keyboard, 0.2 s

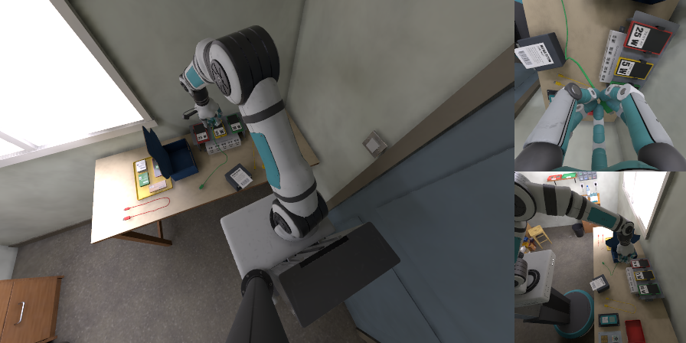R -216 644 614, 6 99 15, 35 -17 92, 16, tips 0 -14 145, 11 -4 143, 13 12 145, -12 12 145, -12 -4 143. Base. Camera 1824, 0 89 46, 100 0 0

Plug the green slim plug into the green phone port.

> d10 f32 w22 k3 j1 x15
